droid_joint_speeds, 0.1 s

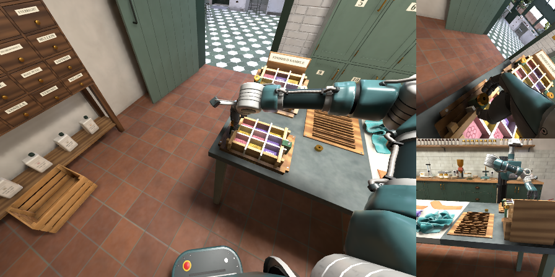R joints 104 49 -117 109 56 -62 80, 576 -172 90, -3 -2 -100, 99 -14 -2, 39, tips 15 20 125, 24 74 125, 6 73 125, -10 41 63, -22 39 57. Torso joints 640. Base. Camera 129 -12 555, 62 -6 -78, -10 -99 0

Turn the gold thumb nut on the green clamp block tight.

[0.32, 0.10, -0.46, -0.27, 1.06, 1.13, -2.08, 0.60, 0.000, 0.000, 0.000, 0.000, 0.000, 0.000, 0.010, -0.002, 0.010, 0.000, 0.000, 0.011, 0.000, 0.000, 0.000, 0.003, 0.000, 0.000, 0.00]
